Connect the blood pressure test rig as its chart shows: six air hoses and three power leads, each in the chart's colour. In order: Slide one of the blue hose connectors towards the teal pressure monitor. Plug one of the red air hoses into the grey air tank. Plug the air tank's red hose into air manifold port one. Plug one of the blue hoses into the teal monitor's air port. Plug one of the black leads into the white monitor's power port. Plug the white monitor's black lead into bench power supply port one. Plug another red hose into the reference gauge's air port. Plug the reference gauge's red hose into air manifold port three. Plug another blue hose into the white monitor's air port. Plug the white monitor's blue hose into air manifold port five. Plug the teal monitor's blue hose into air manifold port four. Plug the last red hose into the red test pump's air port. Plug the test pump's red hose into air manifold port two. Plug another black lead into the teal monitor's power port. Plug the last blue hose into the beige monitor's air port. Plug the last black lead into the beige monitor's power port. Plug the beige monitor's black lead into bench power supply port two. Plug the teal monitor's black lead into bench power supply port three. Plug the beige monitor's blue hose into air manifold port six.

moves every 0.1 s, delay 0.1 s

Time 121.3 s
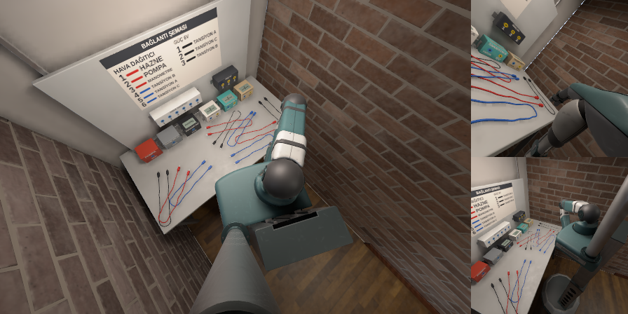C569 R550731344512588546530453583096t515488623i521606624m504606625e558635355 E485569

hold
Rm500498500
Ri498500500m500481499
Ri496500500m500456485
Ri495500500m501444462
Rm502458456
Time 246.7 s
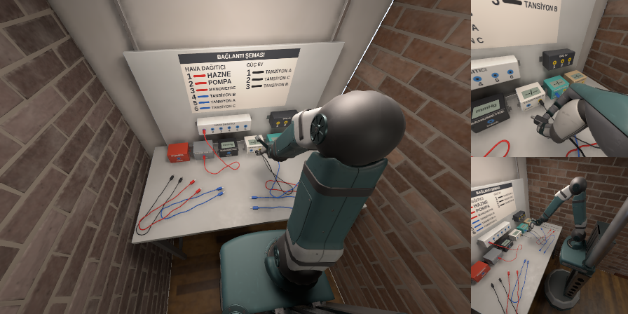C550 R535651384451581532570515570004t517530624i516553626m507545563e540539286 E493550

R542461494498514503500
R542461492499514503500
R542461489500515503500
R541461485500515503500
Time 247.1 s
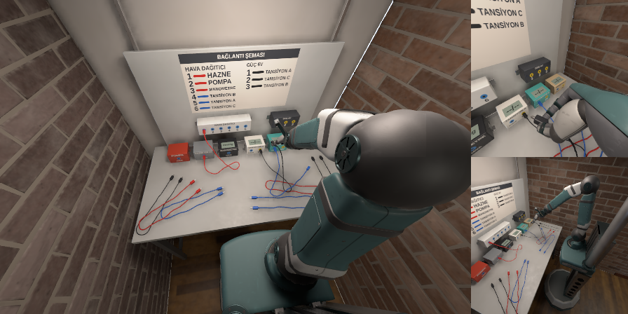C550 R552634382454580540582520554003t517531624i516553626m507545563e539536271 E493550

R539463483499514504500
R536471490498515505500
R533482503499515506500
R525505522498511507500
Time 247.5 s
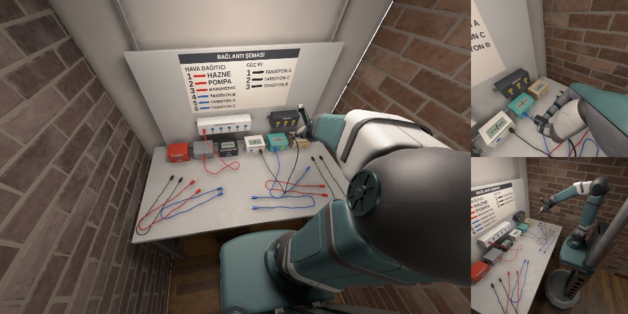C550 R567620377458577549590527535003t517531624i516553626m507545563e538536264 E493550

R515525537497508507500t502521493i504479490
R508535544498506507500t502522492i504477489
R505537544499505506500t503524491i505476488
R503538542499505506500
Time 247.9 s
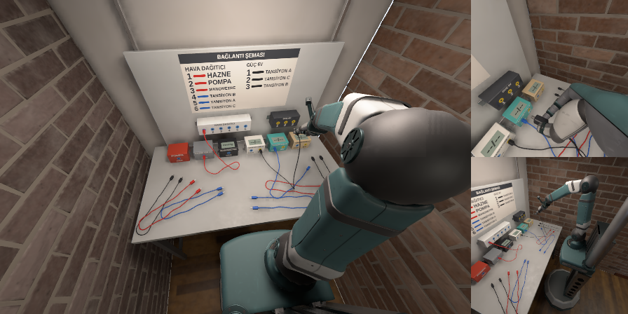C550 R572630392456574551590537523003t516531624i517553626m507545563e545539286 E493550

R502539542499504505500
R500539543499503504500
R499537544499503504500
R496532546499502503500
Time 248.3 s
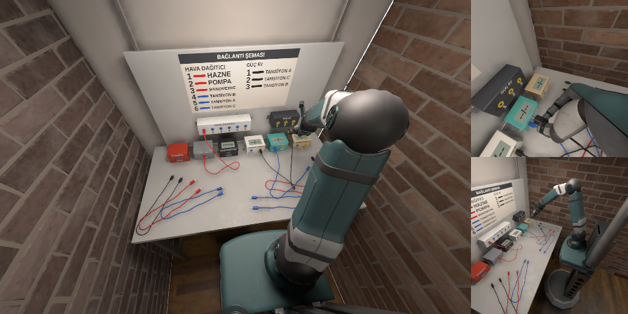C550 R573646411453572551588545517003t516531624i516553626m507545563e551549309 E493550

R495527547500500502500
R494520543500499501500
R494513536
R495508526501499500500
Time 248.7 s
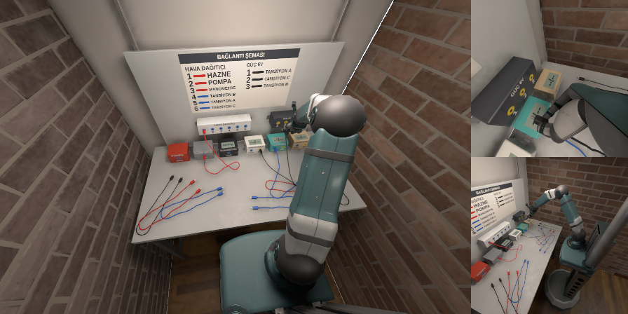C550 R571656429451571550586548516003t516531624i516553626m507545563e553561324 E493550

R497504517501499500500
Rt502521493i504479490
R499500502t502513496i503486494m500500499
Rt501510497i502489496
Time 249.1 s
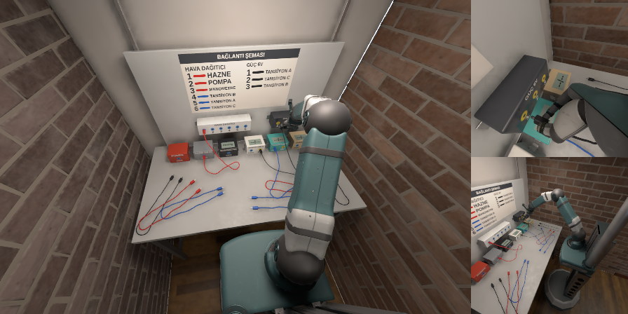C550 R570658435450571550586548517003t516531624i516554626m507545563e553564327 E493550

hold
hold
hold
R500500500
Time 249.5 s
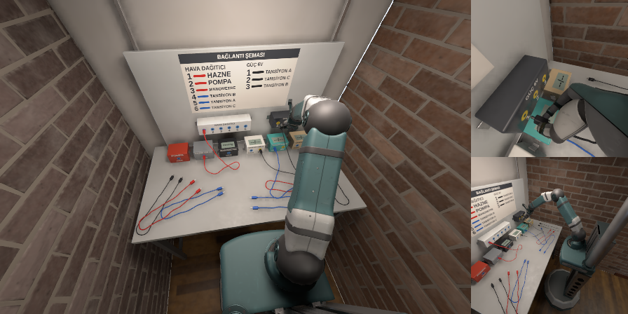C550 R570658436450571550586548518004t516531624i516554626m507545562e553564327 E493550

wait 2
R499500501
R498500503500499500500
R498500504
R498500505
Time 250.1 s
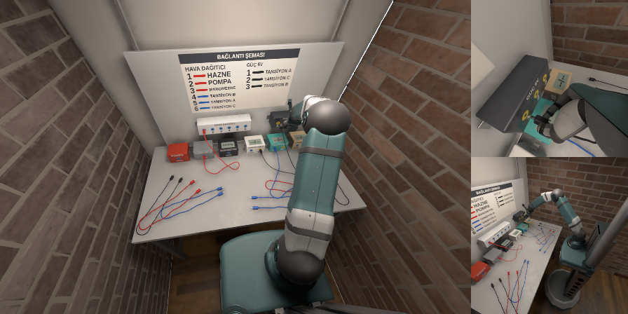C550 R569658436450571550586548518004t516531624i516554626m507545562e553564328 E493550

R499499505
R499499505
R499499504
R499500503
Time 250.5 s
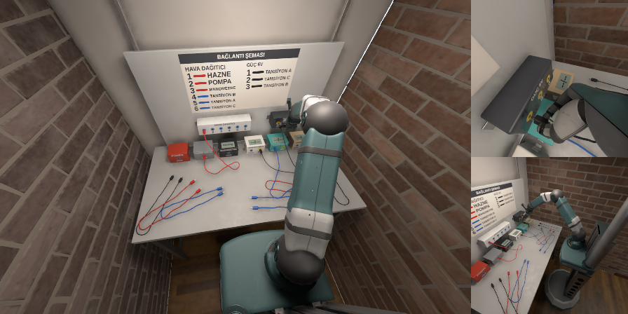C550 R568657439450571550586548518004t516531624i516554626m507545562e553566329 E493550

R500501502
R500501502t502510498
R500500503498500500500
R498499504498500501500t502511497i502486495
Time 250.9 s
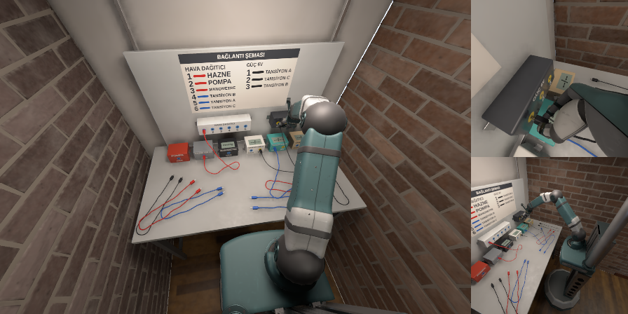C550 R568658439450571549586548518004t516530624i516554626m507545562e553566330 E493550

R497498504499502502500t502514496i503484494
R497498504501503502500t502517495i503482493
R498499504501503502500t503519494i504479491
Rt504521493i504476489
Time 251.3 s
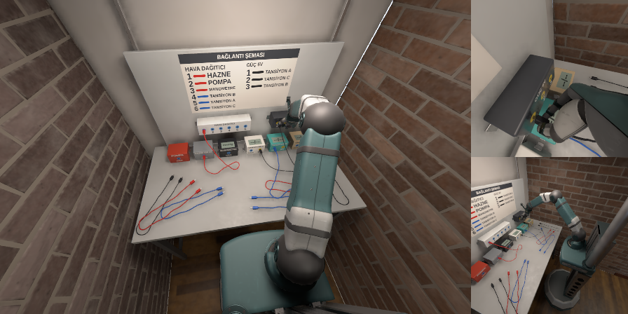C550 R568657440449570550585550515003t516531624i516554626m507545562e552567330 E493550

Rt504523491i505474487
R499500502
hold
Ri505475488
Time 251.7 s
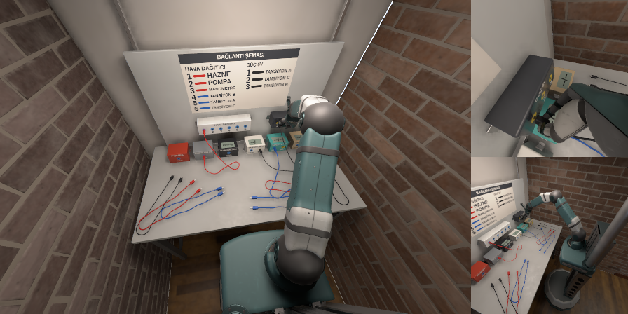C550 R568657440449570550585551514003t516531624i516554626m507545562e552567330 E493550

hold
hold
hold
R498500504501496497500t504527489i506470484m500500501
R498499506501493495500t506535483i509463477
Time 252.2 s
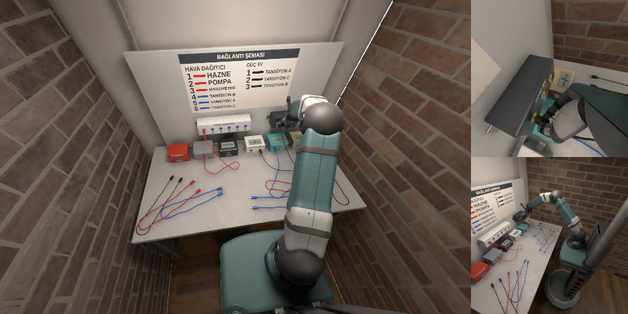C550 R568657441449570550585551515003t516531624i516554626m507545562e552567330 E493550

R497499508501494497500t506536483i509462476
R495499509t506536482i509462475
R493499510i509462476
R493498511t505536482i509461475
